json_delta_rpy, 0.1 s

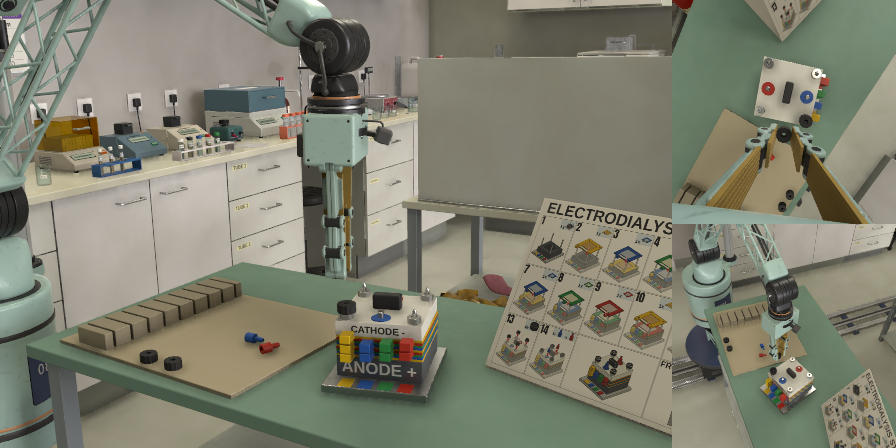R 811 -243 1039, -1 0 -100, -7 -100 0, 28. Base. Camera 1006 -1465 1397, -15 96 -23, 99 15 -3

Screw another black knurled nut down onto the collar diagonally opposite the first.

{"arm": {"position": {"x": 15.2, "y": 4.2, "z": 0.7}, "rotation": {"roll": 0.1, "pitch": 0.0, "yaw": 3.9}, "grip": 0.13}}
